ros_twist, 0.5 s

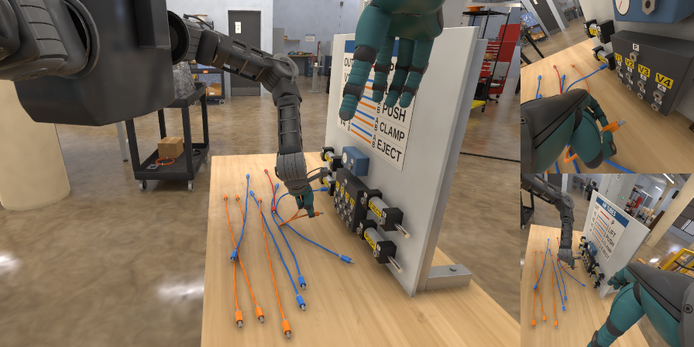R 512 -244 513, -17 7 -98, 39 92 0, 96, tips 15 -12 123, 21 106 124, 4 106 125, -13 107 122. L 432 256 67, 30 -9 -95, 13 -98 14, 1, tips 18 -36 106, 19 -58 108, 7 -45 63, -10 -43 56. Base. Camera 478 -629 575, -22 90 -38, 97 24 0

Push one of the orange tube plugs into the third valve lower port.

right_twist: {linear: {x: 0.000, y: 0.000, z: 0.000}, angular: {x: 0.00, y: 0.00, z: 0.00}}
right_gripper: {position: 0.096}
right_thumb: {thumb_x: 0.000, thumb_y: 0.000, thumb_z: 0.000}
right_index: {index_x: 0.000, index_y: 0.000, index_z: 0.000}
right_middle: {middle_x: 0.000, middle_y: 0.000, middle_z: 0.000}
right_ring: {ring_x: 0.000, ring_y: 0.000, ring_z: 0.000}
left_twist: {linear: {x: 0.060, y: 0.099, z: -0.072}, angular: {x: -0.05, y: -0.03, z: 0.39}}
left_gripper: {position: 0.000}
left_thumb: {thumb_x: 0.000, thumb_y: 0.000, thumb_z: 0.000}
left_index: {index_x: 0.000, index_y: 0.000, index_z: 0.000}
left_middle: {middle_x: 0.000, middle_y: 0.000, middle_z: 0.000}
left_ring: {ring_x: 0.000, ring_y: 0.000, ring_z: 0.000}
cmd_vel: {linear: {x: 0.000, y: 0.000}, angular: {z: 0.000}}
